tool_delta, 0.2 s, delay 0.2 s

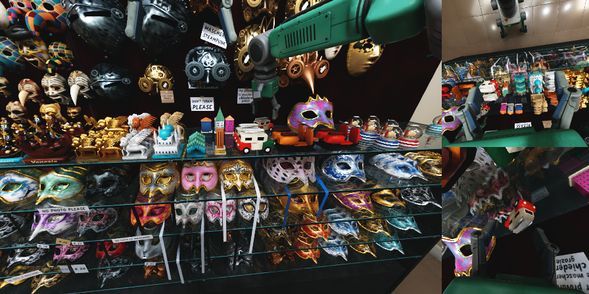R 166 115 568, 20 91 37, -75 -10 65, 68. L -52 -50 262, 0 100 0, -99 0 -17, 116. Base. Camera 1324, 0 41 91, 100 0 0

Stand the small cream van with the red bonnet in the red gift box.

R495509543500500500498 L499499500 B500500500
